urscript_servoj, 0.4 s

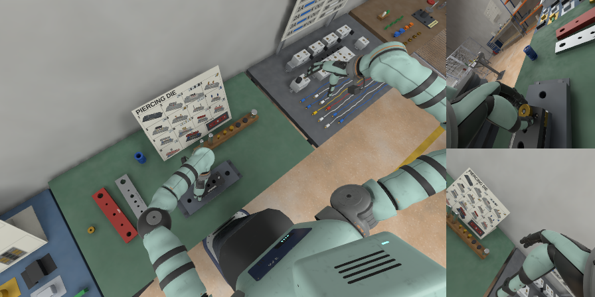R joints 43 128 -29 111 136 -67 33, 376 -441 1303, 0 0 -100, 100 0 0, 81, tips 13 -10 103, 20 89 104, 5 90 105. L joints 80 17 -92 72 147 -124 -107, 380 53 932, 0 0 -100, 76 -64 0, 22, tips 13 -22 105, 20 -56 106, 5 -57 105. Torso joints 354. Base. Camera 243 118 1844, 24 -28 -93, -61 -79 8
servoj([0.7461, 2.2292, -0.5089, 1.9326, 2.3737, -1.1753, 0.5717]) # right
rq_move(0) # right
set_thumb([0.013, -0.010, 0.103]) # right
set_index([0.020, 0.089, 0.104]) # right
set_middle([0.005, 0.090, 0.105]) # right
servoj([1.3895, 0.3017, -1.6051, 1.2506, 2.5603, -2.1708, -1.8732]) # left
rq_move(187) # left
set_thumb([0.013, -0.022, 0.105]) # left
set_index([0.020, -0.056, 0.106]) # left
set_middle([0.005, -0.057, 0.105]) # left
set_torso([0.354])
set_base([0.000, 0.000, 0.0000])

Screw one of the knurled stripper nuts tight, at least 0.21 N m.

servoj([0.7447, 2.2286, -0.5061, 1.9338, 2.3725, -1.1760, 0.5745]) # right
servoj([1.3646, 0.2874, -1.6050, 1.5026, 2.2586, -2.3966, -2.2273]) # left
rq_move(234) # left
set_thumb([0.013, -0.025, 0.104]) # left
set_index([0.020, -0.053, 0.105]) # left
set_middle([0.005, -0.054, 0.105]) # left
